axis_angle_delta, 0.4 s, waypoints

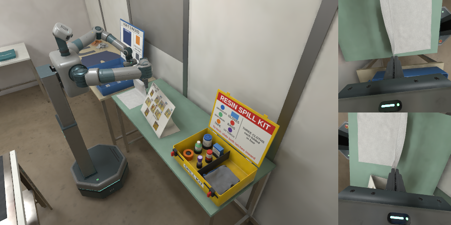R 625 -111 1021, 2 5 -100, 100 1 2, 2. L 622 154 1021, 2 -5 -100, -100 -1 -2, 2. Base. Camera -177 -1665 2094, 43 65 -63, 81 -58 -4

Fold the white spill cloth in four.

right position: -3.7 0.0 0.0; rotation: -0.04 -1.00 0.02 3.5; gripper: 0.0
left position: -3.7 0.0 0.0; rotation: -0.04 -1.00 0.01 3.5; gripper: 0.0
base: 0.0 0.0 0.0
